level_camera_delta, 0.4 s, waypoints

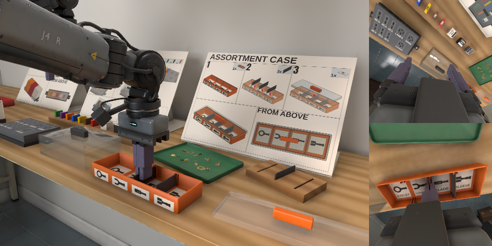R -78 250 514, 0 100 0, 81 0 -59, 1. L -324 88 768, 0 100 0, 100 0 -9, 94. Base. Camera 281, 1 27 96, 100 -2 0

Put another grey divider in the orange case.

R500500500500501500511 L499499501500500500500 B500500500
